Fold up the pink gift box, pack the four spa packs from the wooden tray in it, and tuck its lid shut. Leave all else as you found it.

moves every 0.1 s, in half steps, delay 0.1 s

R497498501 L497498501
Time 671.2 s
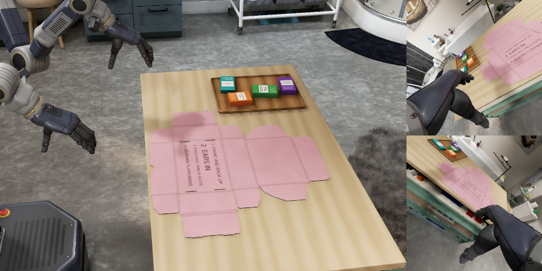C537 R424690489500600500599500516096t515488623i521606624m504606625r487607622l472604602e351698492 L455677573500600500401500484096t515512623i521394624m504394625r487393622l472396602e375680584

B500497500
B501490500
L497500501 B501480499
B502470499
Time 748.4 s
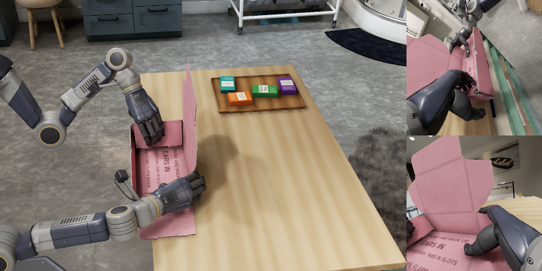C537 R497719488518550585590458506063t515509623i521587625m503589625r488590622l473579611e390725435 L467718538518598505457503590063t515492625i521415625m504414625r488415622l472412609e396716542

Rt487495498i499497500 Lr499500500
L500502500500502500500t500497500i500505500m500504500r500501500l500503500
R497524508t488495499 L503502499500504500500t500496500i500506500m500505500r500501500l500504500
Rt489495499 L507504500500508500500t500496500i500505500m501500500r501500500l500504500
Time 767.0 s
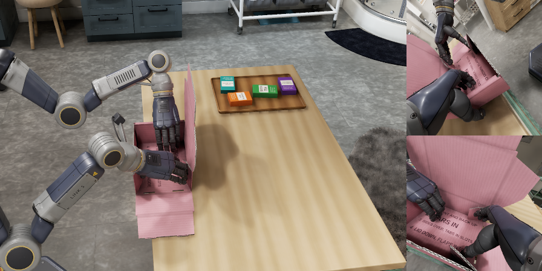C537 R482716493501590543599493513091t517495625i522602626m504601625r488602622l472601604e405718430 L480722536505600503489497599065t516493624i521413625m504413625r488413621l473414610e412702547

R491500492498500506500t500496499
R493502481i500500499
R499504461499498497500t498495499
R503504440500496493500t497493498i500502499
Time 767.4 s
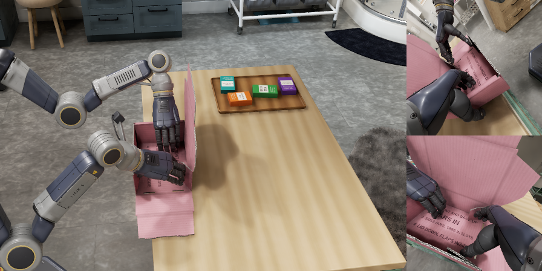C537 R481716492498591542599497513089t519496625i521599626m504601625r488602622l472601604e406718430 L480722536505600503489497599065t516493624i521413625m504413625r488413621l473414610e412702547

R509504424501496491500e469510475
R512506419499498490500t497495498 Li499494501
R512506427499498490500t499499499
R510504444501498491500t499502500
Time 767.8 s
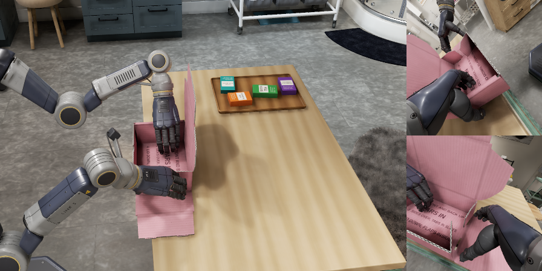C537 R482716477503591542598490515096t515490624i521601625m504601625r488602622l472601604e399721426 L480722536505600503489497599065t516493624i521413625m504413625r488413621l473414610e412702547

R506502468t500503501 Li500493500
R502502489t500502501
Ri500500501
hold
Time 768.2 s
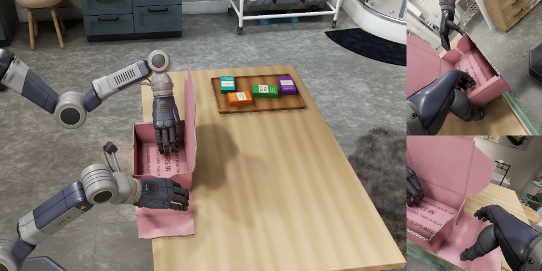C537 R484717469506590542598486516094t515492624i521601625m504601625r488602622l472601604e396721424 L480722536505600503489497599064t516493624i521414626m504413625r488413621l473414610e412702547

Li500493499
R497500498
R484498480508504503500
R469494460518506505500
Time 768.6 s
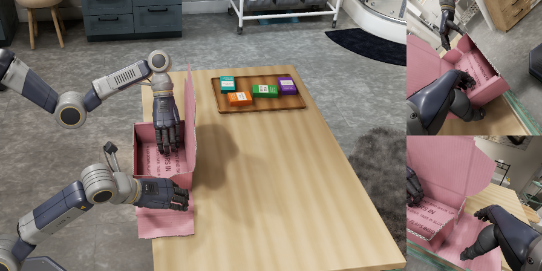C537 R484717469506590542598486516094t515493624i521601626m504601625r488602622l472601604e396722424 L480722536505600503489497599065t516493624i521413625m504413625r488413621l473414610e412702547

R456492447526508508500
R451492439531510508500 Li499494500
R450496438531512508500
R451502439531512508500
